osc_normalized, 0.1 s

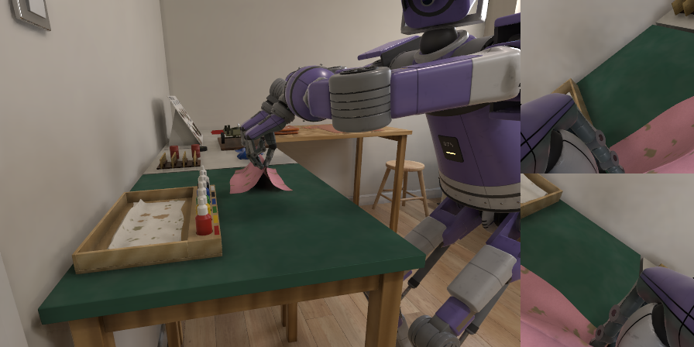R 442 -387 73, 2 -1 -100, 99 -16 2, 0, tips 16 30 124, 23 44 124, 6 43 124, -11 43 56. L 472 -197 75, 2 -1 -100, -99 16 -2, 0, tips 16 -30 123, 22 -44 123, 6 -42 123, -10 -43 56. Base. Camera 677 544 259, -26 -93 -26, -96 28 -3

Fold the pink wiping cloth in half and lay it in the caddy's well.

[0.007, 0.014, 0.091, 0.000, 0.000, 0.000, 1.00, 0.000, 0.000, 0.000, 0.000, 0.000, 0.000, 0.000, 0.000, 0.000, 0.000, 0.000, 0.000, 0.008, 0.018, 0.094, 0.000, 0.000, 0.000, 1.00, 0.000, 0.000, 0.000, 0.000, 0.000, 0.000, 0.000, 0.000, 0.000, 0.000, 0.000, 0.000, 0.000, 0.000, 0.000]
